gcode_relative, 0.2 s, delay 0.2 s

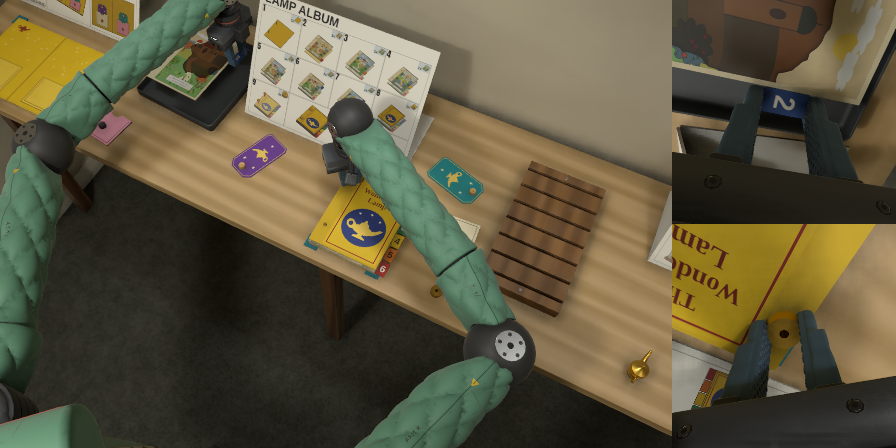R 850 3 44, 0 0 -100, -68 73 0, 22. L 1018 411 66, 0 -1 -100, 100 -5 0, 31. Base. Camera 229 -347 1193, 39 25 -89, 49 -87 -3

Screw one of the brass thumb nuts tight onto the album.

T1 G91 G1 X0.0 Y0.0 Z0.0 A0.0 B0.0 C-5.8 S0.2
T2 G91 G1 X0.0 Y0.0 Z0.0 A0.0 B0.0 C0.0 S0.0
